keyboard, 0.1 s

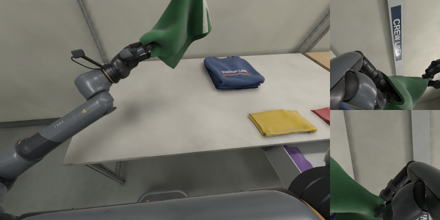R 51 49 438, 57 76 31, -47 0 88, 2, tips 19 34 123, 24 53 126, 6 52 125, -13 48 121. L -45 175 387, 91 -41 -6, -12 -12 -99, 0, tips 15 -41 124, 24 -50 125, 6 -52 125, -13 -47 121. Base. Head -5 52. Camera 1365, 0 79 61, 100 0 0

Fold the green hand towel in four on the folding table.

R> f3 w1 x2 L> a4 r4 q1 j2
